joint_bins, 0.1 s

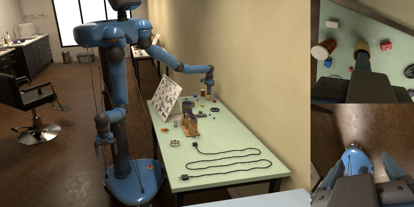R joints 80 -6 117 0 -111 -25, 135 -520 89, 0 0 -100, -82 -58 0, 94. L joints 43 45 39 0 -84 -4, 513 625 75, 0 0 -100, 64 -77 0, 0. Torso joints 732. Base. Camera 855 -1463 886, -36 84 -40, 93 37 -5

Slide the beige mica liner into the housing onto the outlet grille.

128 128 128 128 128 128 255 128 128 126 127 132 128 38 128 128 128 128
